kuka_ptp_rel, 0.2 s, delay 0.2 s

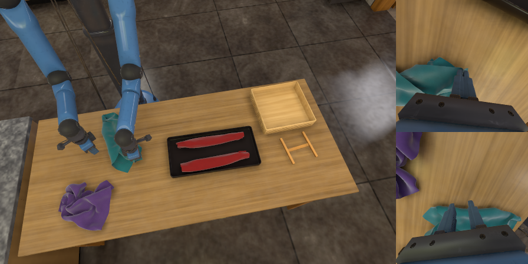R joints -17 22 82 0 -104 -103, 547 -74 96, 0 0 -100, -86 -50 0, 30. L joints -9 30 61 0 -91 -71, 606 131 50, 0 0 -100, 99 16 0, 2. Torso joints 757. Base. Camera 1044 388 1121, -44 5 -90, 16 99 -2

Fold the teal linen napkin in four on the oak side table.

R: PTP_REL {A1 -0.92, A2 1.39, A3 -2.42, A4 -0.05, A5 0.92, A6 -6.29}
L: PTP_REL {A1 1.69, A2 -1.41, A3 4.83, A4 0.08, A5 -3.31, A6 -3.32}
L: GRIP(3.0)
